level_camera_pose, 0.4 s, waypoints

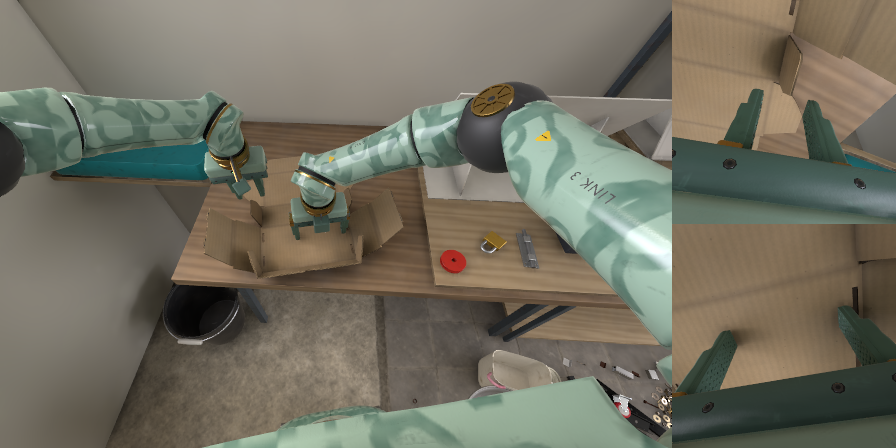R -37 569 387, -2 99 12, 99 0 17, 99. L -197 493 445, 0 99 15, -99 3 -15, 40. Base. Head -9 54. Camera 584, 0 81 58, 100 0 0
R491642347498599512599500517099 L451623361500599515401503485040 B500500500 E500500

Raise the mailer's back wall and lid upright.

R491645347499599512598499517100 L450628361501599514401504485040
